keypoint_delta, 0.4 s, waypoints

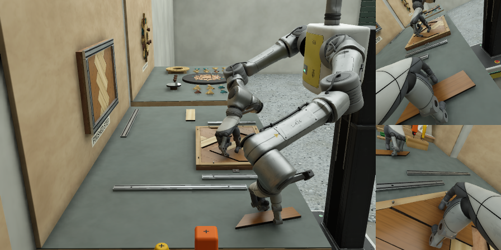R 159 550 1254, 14 97 -18, -73 -2 -69, 26, tips 15 20 123, 17 77 124, 7 49 68, -11 46 61. L 225 571 871, 20 98 6, 26 0 -97, 32, tips 14 -17 124, 16 -84 125, 7 -47 80, -11 -43 71. Base. Camera 579, -1 32 95, 100 2 0

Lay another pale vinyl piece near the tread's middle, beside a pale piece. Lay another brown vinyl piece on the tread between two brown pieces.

R500500500503500503496499497t500499500i501502500m500500501r500500500 L500500500498500509502500492t502494499i501509499m500500499r500500500 B500500500
